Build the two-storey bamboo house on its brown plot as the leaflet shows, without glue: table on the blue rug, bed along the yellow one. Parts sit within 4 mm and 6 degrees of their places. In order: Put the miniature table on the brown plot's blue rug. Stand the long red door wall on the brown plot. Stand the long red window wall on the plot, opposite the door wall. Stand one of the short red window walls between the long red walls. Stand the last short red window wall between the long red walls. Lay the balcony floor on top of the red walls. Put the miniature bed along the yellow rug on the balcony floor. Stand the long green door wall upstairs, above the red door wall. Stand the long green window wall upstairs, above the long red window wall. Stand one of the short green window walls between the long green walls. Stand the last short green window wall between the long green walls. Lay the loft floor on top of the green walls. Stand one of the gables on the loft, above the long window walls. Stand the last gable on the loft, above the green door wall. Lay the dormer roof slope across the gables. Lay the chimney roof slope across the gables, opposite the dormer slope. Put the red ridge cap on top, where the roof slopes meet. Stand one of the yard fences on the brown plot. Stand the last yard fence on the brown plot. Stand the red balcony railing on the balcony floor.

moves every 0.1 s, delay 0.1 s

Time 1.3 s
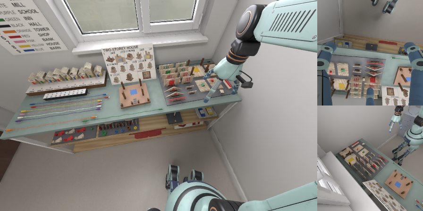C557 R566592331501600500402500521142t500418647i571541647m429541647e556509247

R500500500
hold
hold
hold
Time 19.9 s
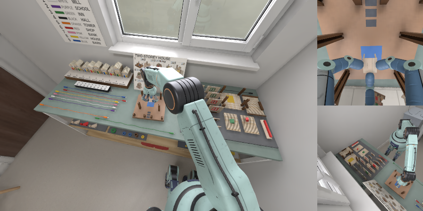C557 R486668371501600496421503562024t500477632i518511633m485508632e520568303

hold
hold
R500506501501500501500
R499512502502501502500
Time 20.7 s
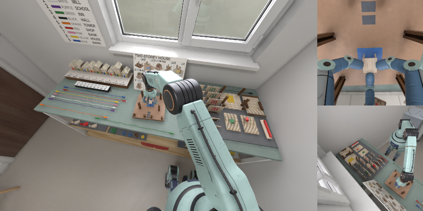C557 R486674372498600499422499562024t500477632i518511632m485508632e520570304

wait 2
Rt500501499i498498499m501499499
Rt500499500i499500500m501500500
Rt500498500i502501500m498501500
Rt500496500i504502500m496503500
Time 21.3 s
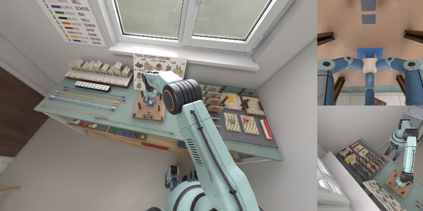C557 R486674372498600499422499562025t500476632i518511633m485508632e520570304

Rt500494501i506503500m491505500
Rt500498500m493505500
hold
Rt500501500m498501501
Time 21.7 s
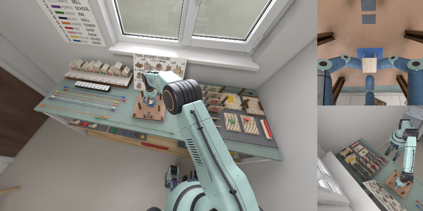C557 R486674372498600499422499562038t500472632i523513633m477513632e520570304

hold
hold
R500495500
R500486499
R500474499
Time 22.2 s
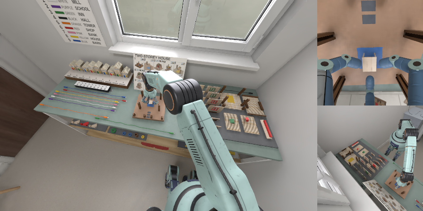C557 R486671372498600499422499562039t500473632i524514633m476513633e520568303

R500463500
R503457500
R509454499
R520461498
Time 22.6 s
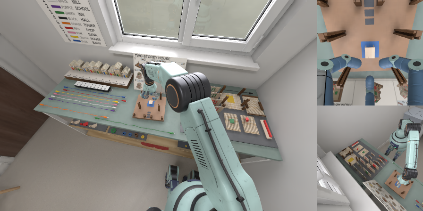C557 R487653372498600500422499562039t500473632i524514633m476513633e523557299

R533473496
R537485495
R530494496
R518499498
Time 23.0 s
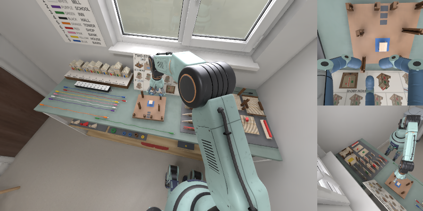C557 R501646370498600500422499562039t500473632i524514633m476513633e530548296

R507501499
R501500500
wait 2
Rt500497502i503502502m497502502
Rt500478509i519511510m481512510
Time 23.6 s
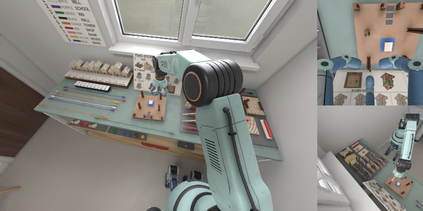C557 R503646370498600499422499562039t500473633i524514633m476513633e531547296

Rt500448508i546527510m454527510
Rt500433496i561535496m439536496
Rt500444486i551530485m449530485
Rt500470486i529517484
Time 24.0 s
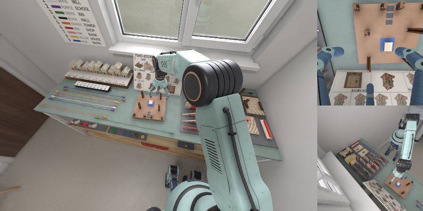C557 R503646370498600499422499562142t500411639i577544641m423545641e531547296

Rt500488492m489506491
hold
hold
R509497498
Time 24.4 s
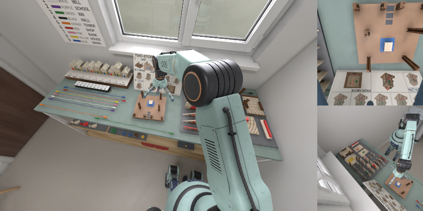C557 R503646370498600499422499562142t500391627i595555629m405555629e531547296

R521495497t500506505i494496504m506496504
R536497495t500512510i489493509m511493509
R548501493t500511509i489493508m511493508
R555504491500501499500t500513510i490494508m510494508
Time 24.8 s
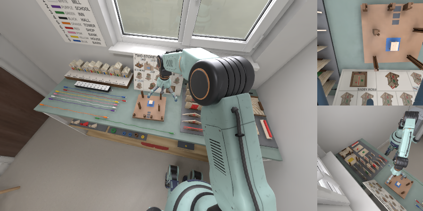C557 R514645368498600499422499562142t500399634i587550635m413550635e539542294

R557506491t500512508i490494507m510495507
R557507491500501499500t500512508i489494508m511494508
R557508491500501499500t500511505i489494506m511494506
R557509492500501498500t500509503i490494504m511494504
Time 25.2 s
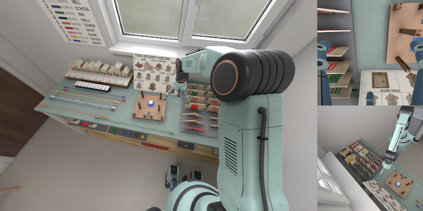C557 R539647364499600500423499563142t500414645i575543644m425543644e550537291

R556510492500501498500t500507501i491495502m510494502
R551511492t500504500i488493500m511494500
R545511493500501499500t500504500i489494500m510494500
R533511495t500508500i490494500m509495500
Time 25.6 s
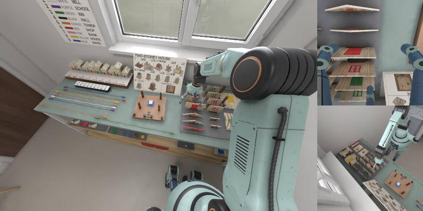C557 R562652360500600500423500564129t500423647i561535647m439535647e559538291

R521511497t500510500i490494500m510494500
R510507498t500509500i490494500m510494500
Rt500508500i490494500m510494500
Rt500508500i490494500m510494500
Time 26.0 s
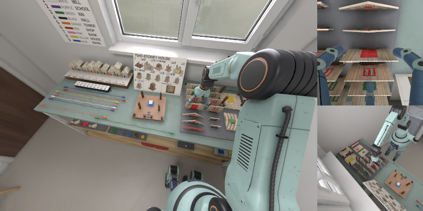C557 R570655359501600500424501565102t500435647i549528647m451528647e562539292

Rt500509500i490494500m510494500
Rt500509500i490494500m510494500
Rt500510500i490494500m511494500
Rt500510500i489494500m511494500
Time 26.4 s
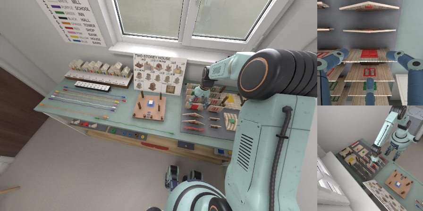C557 R570655359501600500424501565077t500446647i537521647m463521647e562539292

Rt500510500i489494500m511494500
Rt500512500i489494500m511494500
Rt500512500i489494500m511493500
Rt500513500i494496500m505497500
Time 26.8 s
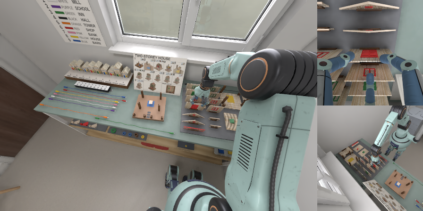C557 R570655359501600500424501565047t500460647i524514647m476514647e562539292

Rt500513500i495497500m505497500
Rt500513500i497498500
Rt500502499i496498499m505497499
Rt500504498i492495497m508495497
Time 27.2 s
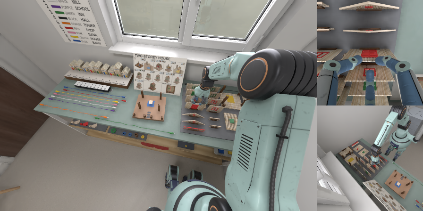C557 R570655359501600500424501565027t500476647i518510647m482510647e562539292

Rt500503499i498499499m502499499
Rt500507499i496498498m504498498
Rt500508498i494497497m506497497
Rt500501501i503502501m497502501
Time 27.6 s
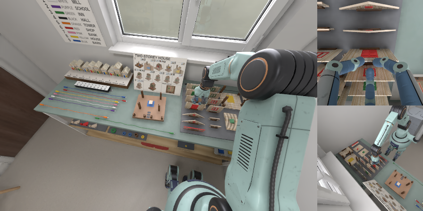C557 R570655359501600500424501565016t500481645i512507645m488507645e562539292

hold
Ri506503503
hold
hold
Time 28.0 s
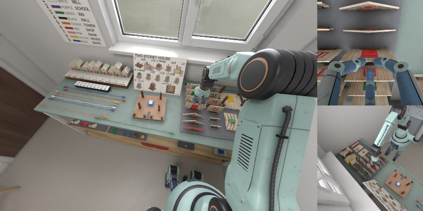C557 R570655359501600500424501565021t500481647i516509647m484509646e562539292

hold
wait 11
R501510499501500500500
R502520498501499500500
R502523498
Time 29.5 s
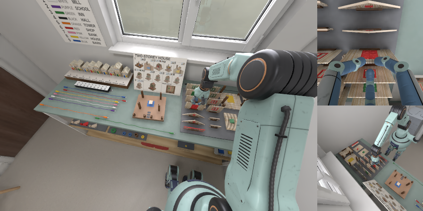C557 R570660359501600501423500564022t500481647i516509647m484509646e562540293

R501520499
R500512500
hold
hold
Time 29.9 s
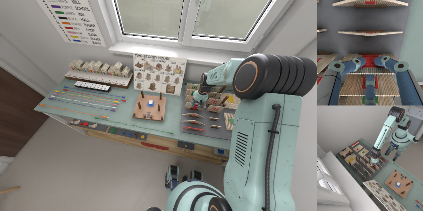C557 R571665358501600501423500564022t500481647i516509647m484509646e562543295

R500500500t500505500i495498500m504498500
hold
Rt500505500i495497500m504498500
Rt500505500i495497500m504498500
Rt500505500i495497500m504498500
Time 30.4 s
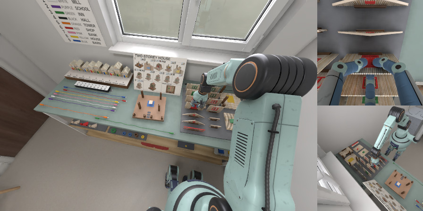C557 R571665358501600501423500564012t500486647i512507647m488507646e562543295

Rt500505500i495497500m504497500
Ri494497499m500499500
Rt500504498i494497497m506496497
Rt500511493i485492489m517490489
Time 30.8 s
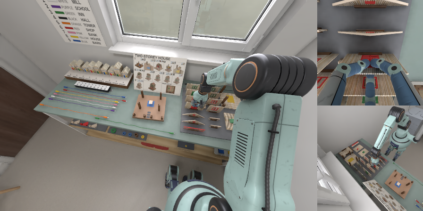C557 R571665358501600501423500564004t500491647i507504647m489506648e562543295

Rt500518488i476487480m526485481
Rt500520487i475486479m527484479
Rm527485479
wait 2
R500491500
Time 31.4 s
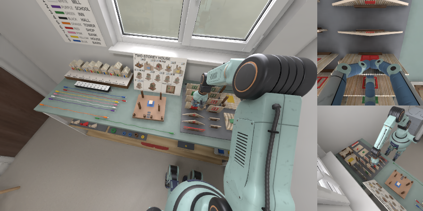C557 R571665358501600501423500564000t500493645i505502645m491505646e562543295

R499480500
R497467500
R493457500
R482453500
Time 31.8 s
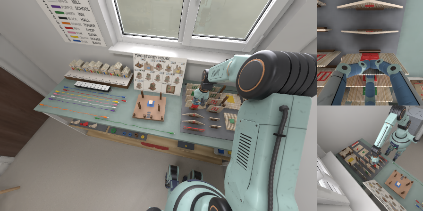C557 R570655358501600501423500564000t500493645i505502645m491505646e561536290

R470454499
R458463498500499500500
R449473498
R444485498500499500500
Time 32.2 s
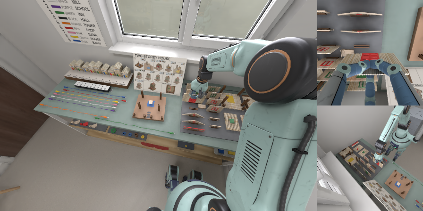C557 R555637358501600502423500563000t500493645i505502645m491505646e554529283

R441492498
R440497498500499501500
R440500498
R441501498500499501500
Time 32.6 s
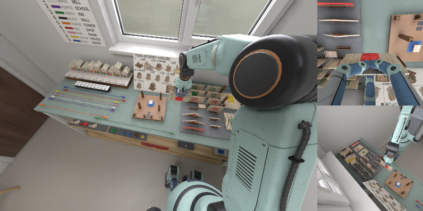C557 R530634357501600502422500562000t500493645i505502645m491505646e543529282

R440501498500499500500
R441501497500498500500
R442501497
R445502498501499501500
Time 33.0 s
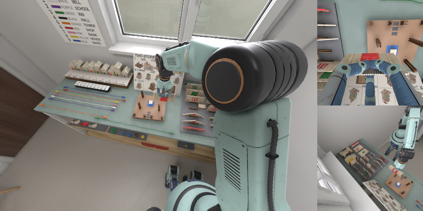C557 R504634356502600502421500561000t500493645i505502645m491505646e532533284

R451505498
R464507499
R478508500
R489505500
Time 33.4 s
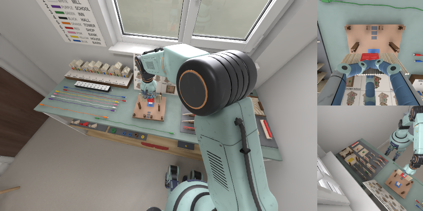C557 R485636356502600503420500561000t500493645i505502645m491505646e524538286

hold
R500500500
hold
R500501500
